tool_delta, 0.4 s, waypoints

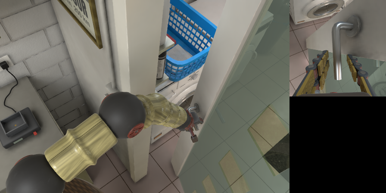R 267 1063 529, 41 85 34, 83 -50 24, 45. Camera 2096, 2 84 54, 100 -2 0

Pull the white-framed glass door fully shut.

R500499502499500500456
